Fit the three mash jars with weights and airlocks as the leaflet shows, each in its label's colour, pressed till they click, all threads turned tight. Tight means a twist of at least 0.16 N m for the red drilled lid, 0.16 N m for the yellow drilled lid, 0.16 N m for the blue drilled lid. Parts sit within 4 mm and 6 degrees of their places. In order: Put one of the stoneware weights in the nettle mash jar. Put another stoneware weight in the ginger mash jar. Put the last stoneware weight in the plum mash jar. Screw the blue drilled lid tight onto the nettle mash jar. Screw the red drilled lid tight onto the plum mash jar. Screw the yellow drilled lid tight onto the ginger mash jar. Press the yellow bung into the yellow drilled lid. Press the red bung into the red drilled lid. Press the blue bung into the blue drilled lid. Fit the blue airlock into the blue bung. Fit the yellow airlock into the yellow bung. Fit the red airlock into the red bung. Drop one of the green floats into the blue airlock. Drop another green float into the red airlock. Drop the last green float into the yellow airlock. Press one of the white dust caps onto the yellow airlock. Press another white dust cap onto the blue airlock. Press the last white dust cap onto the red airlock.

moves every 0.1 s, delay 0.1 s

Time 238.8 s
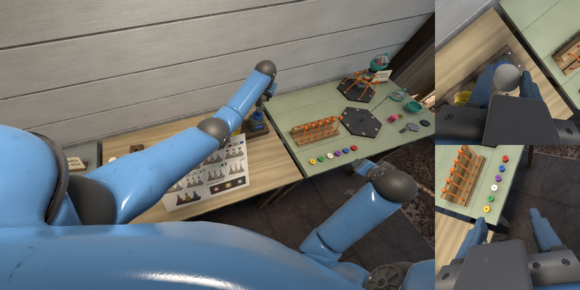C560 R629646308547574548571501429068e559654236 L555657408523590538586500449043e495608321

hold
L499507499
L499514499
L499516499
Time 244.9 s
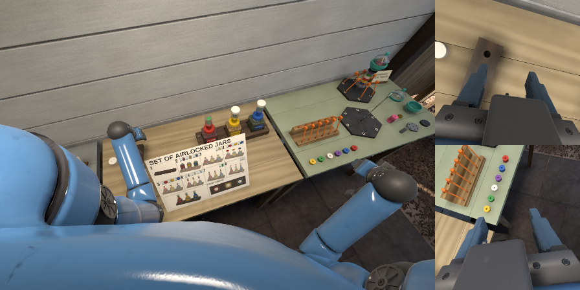C560 R629646308546574548571501429068e559654236 L397688364484590540592500539062e443653271

L447526487500490501500
L447526487500489501500
L448526487499489500500
L452524488500490500500
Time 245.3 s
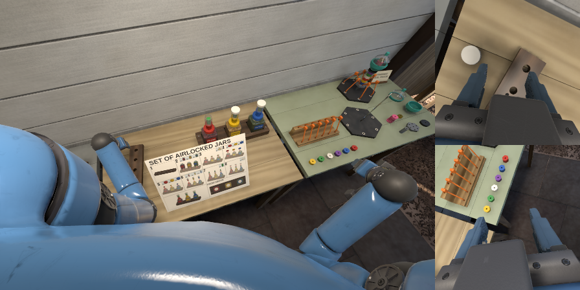C560 R629646308546574548571501429068e559654236 L371701357477590536584500555062e435651274

L458522490500491501500
L468516492500493501500
L478510495500496501500
L489505498
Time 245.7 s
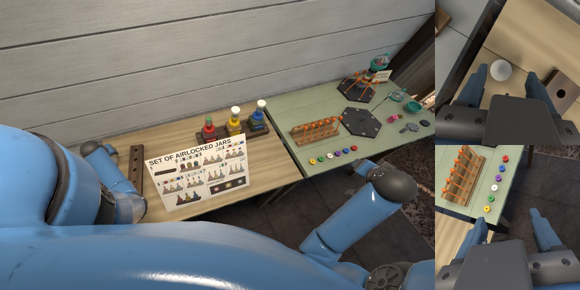C560 R629646308547574548571501429068e559654236 L356709354473590534578500563062e429649277

L497501499500499500500
hold
hold
hold
hold
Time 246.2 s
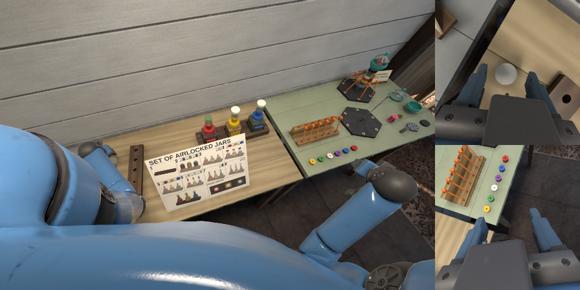C560 R629646308547574548571501429068e559654236 L355709353472590534577500564062e428649278

L500509501
L501517501
L501521501
L500520501
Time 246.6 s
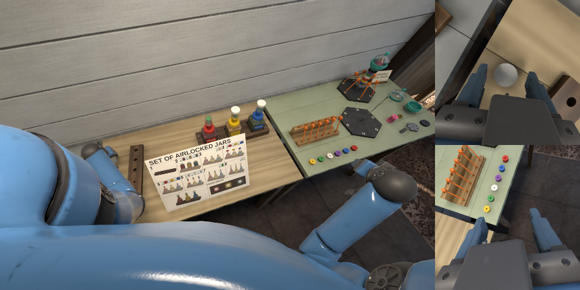C560 R629646308547574548571501429068e559654236 L355715354472590534577500564062e428649278

L500516500
L500510500
L500505499
hold
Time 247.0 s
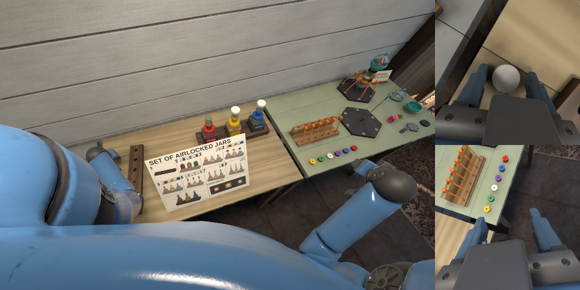C560 R629646308547574548571501429068e559654236 L355721354472590534577500564062e427648279

hold
L500499500
L500499500500500500470
hold
L500500500
hold
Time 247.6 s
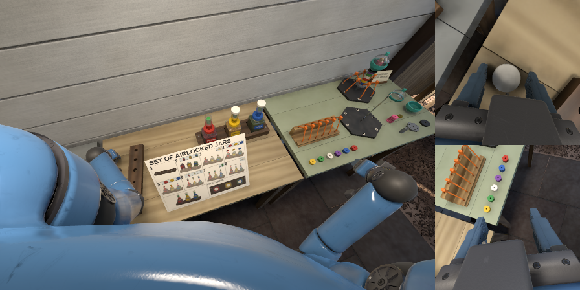C560 R629646308547574548571501429068e559654236 L355721354472590534577500564062e427648279

hold
hold
L500499500
L500493500
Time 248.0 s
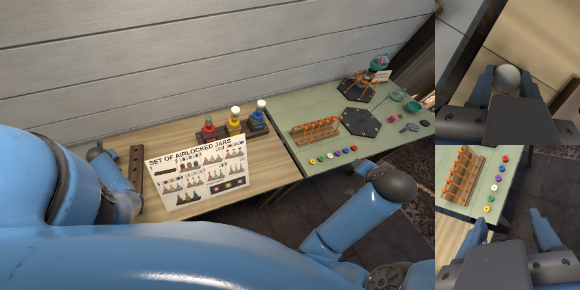C560 R629646308547574548571501429068e559654236 L355721354472590534577500564043e427648279

L502485500500501500500
L510477502500503500500
L521471506500505500500
L533469509500508501500
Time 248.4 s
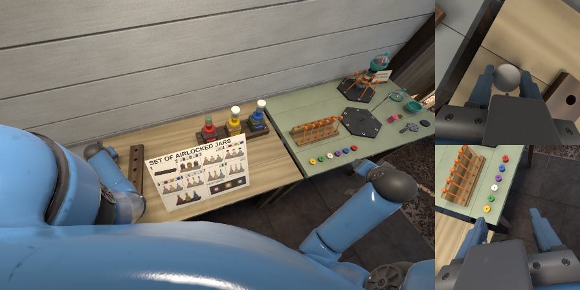C560 R629646308547574548571501429068e559654236 L359713354473590534579500561043e429649278

L543470512500510500500
L548472513500512500500
L549473513500513500500
L549474514501512500500
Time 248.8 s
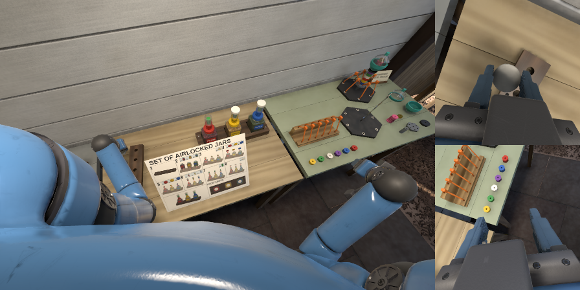C560 R629646308547574548571501429068e559654236 L377700360478590538588501548043e437651273

L549474514501512499500
L549475514500513499500
L550476514500513500500
L551477514500513500500
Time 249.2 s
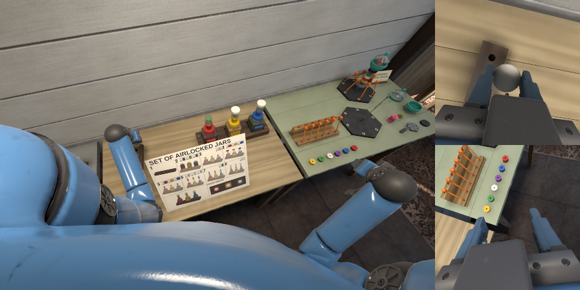C560 R629646308547574548571501429068e559654236 L399688366486590542595501531043e442653271

L552478514500512499500
L552480514500512499500
L552481514500512499500
L553481514500512500500
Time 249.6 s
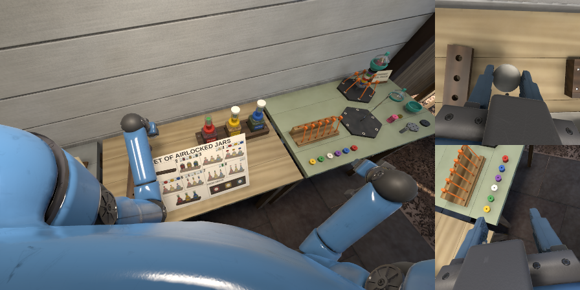C560 R629646308547574548571501429068e559654236 L422679371494590544599501513043e445652272

L553482514500512500500
L553483513500512499500
L554483512500512499500
L554483512500511499500
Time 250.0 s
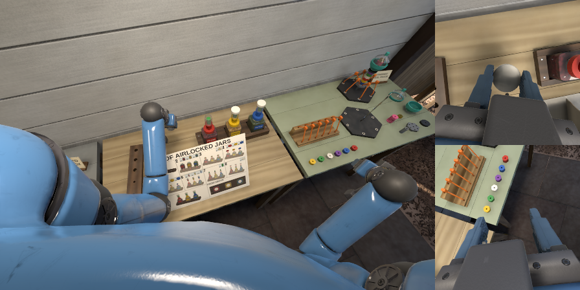C560 R629646308547574548571501429068e559654236 L446671377502590544600501494043e448652277

L553483512500511500500
L553482512499511500500
L552482512500511499500
L547484510500510499500
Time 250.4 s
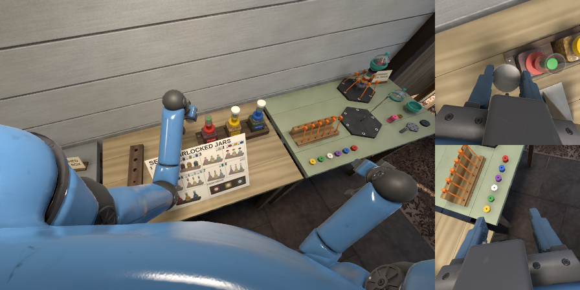C560 R629646308547574548571501429068e559654236 L470663382509590543598501478043e453649286

L541486509500509500500
L532489507500507500500
L522493504500505499500
L510496502
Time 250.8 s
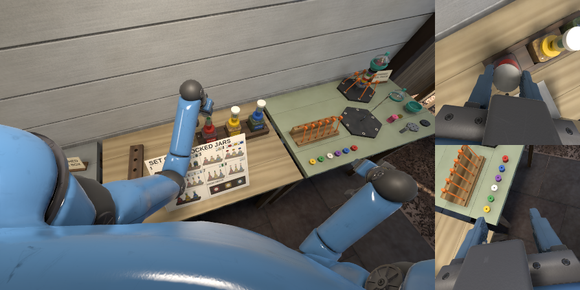C560 R629646308547574548571501429068e559654236 L487658386514590541594501466043e459645294

L502498500
hold
hold
L500507500
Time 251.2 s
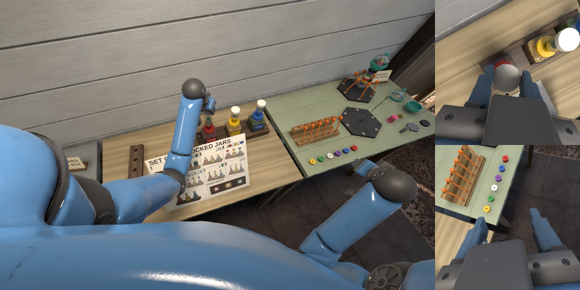C560 R629646308547574548571501429068e559654236 L488657386515590541594500465043e460645296

L500515500
L500517499
L499515500
L499512500
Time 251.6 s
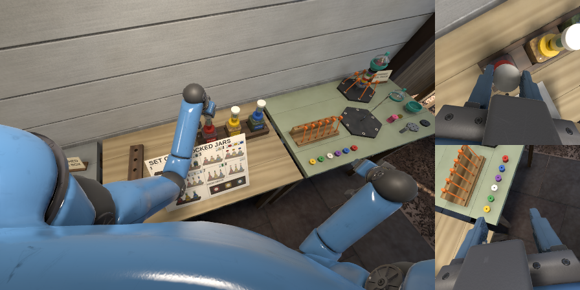C560 R629646308546574548571501429068e559654236 L488663386515590541594500465043e460646293

L500510499
L500511499
L500512500
L499517500
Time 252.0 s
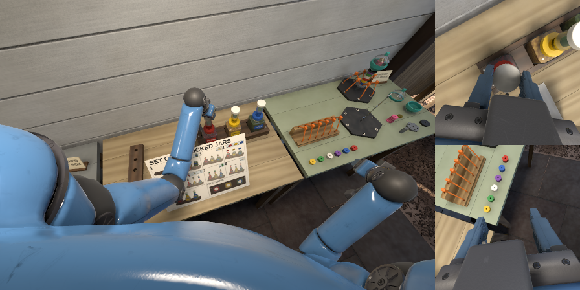C560 R629646308547574548571501429068e559654236 L488667387516589542594500465043e459646292

L499522500
L499522500
hold
L499522500
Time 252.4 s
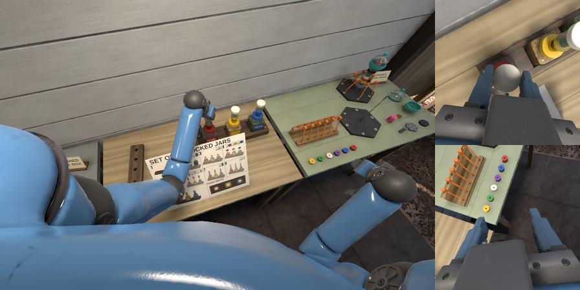C559 R629646309546574548571502429068e559654238 L488667388516588545594501465043e459647292

L499521500
L499514499
L499506499
L499502500
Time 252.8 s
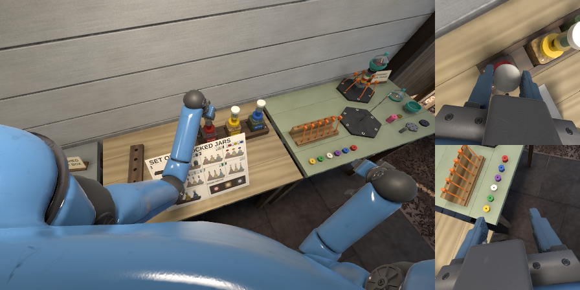C559 R629646308546574548571502429068e559654237 L488667387516589543594500465043e459647291

L500499500
hold
L500498499
hold
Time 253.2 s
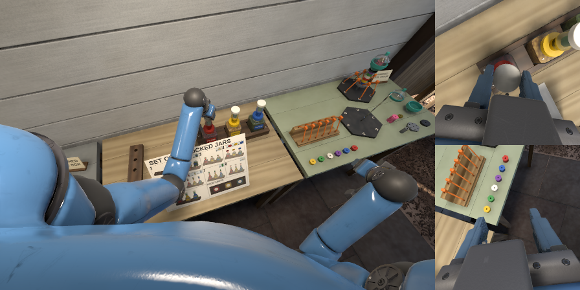C560 R629646308547574548571501429068e559654236 L488667386515590541594500465043e459646291

hold
L500500500
hold
hold
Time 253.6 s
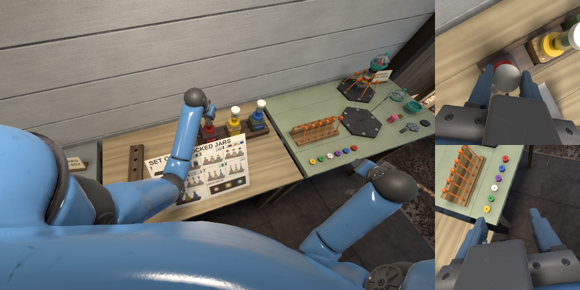C560 R629646308547574548571501429068e559654236 L488667386515590541594500465043e459646292

hold
L500500500500500500527
hold
hold
hold
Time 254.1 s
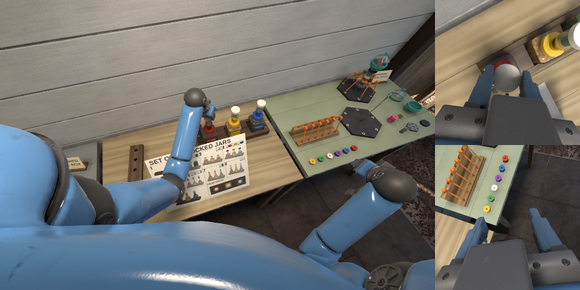C560 R629646308547574548571501429068e559654236 L488667386515590541594500465044e459646292

hold
hold
L500499499
L499494499
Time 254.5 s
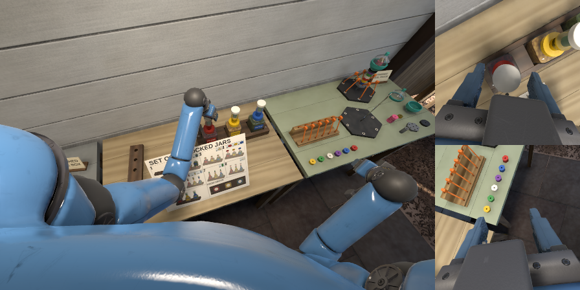C560 R629646308547574548571501429068e559654236 L488667386515590541594500465070e459646292

L499488499
L498480495
L497474489
L495473482
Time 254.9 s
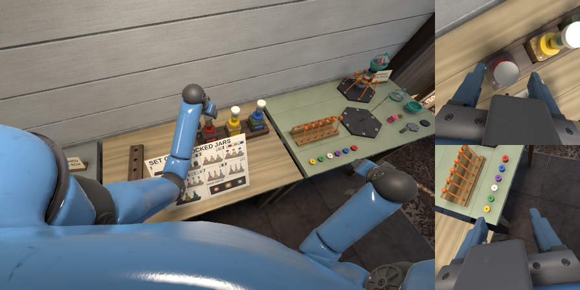C560 R629646308547574548571501429068e559654236 L487659384515590541594500465070e460646293

L493475477
L493481478
L495486484
L498492491
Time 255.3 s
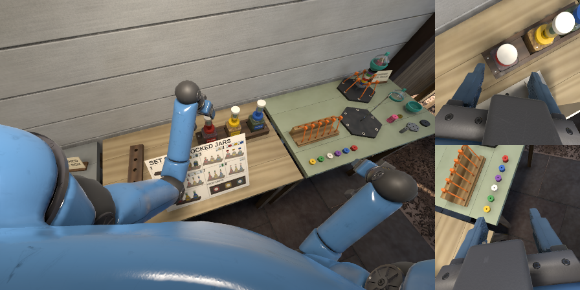C560 R629646308547574548571501429068e559654236 L485650376515590541594500465070e459647291

hold
hold
hold
hold
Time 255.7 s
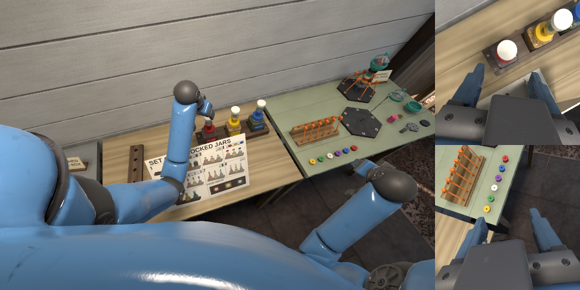C560 R629646308547574548571501429068e559654236 L485649374515590541594500465070e459647290

hold
hold
hold
hold
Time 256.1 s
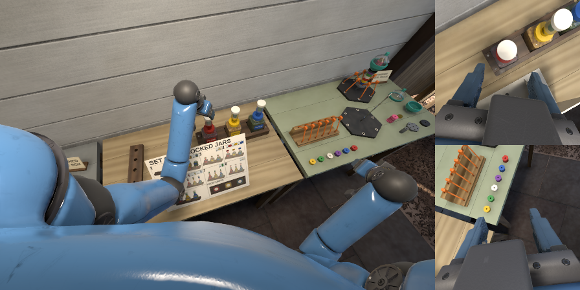C560 R629646308547574548571501429068e559654236 L485649374515590541594500465070e459647290

hold
hold
hold
hold
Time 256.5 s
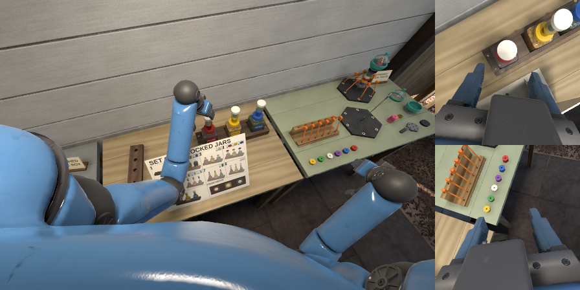C560 R629646308547574548571501429068e559654236 L485649374515590541594500465070e459647290

done
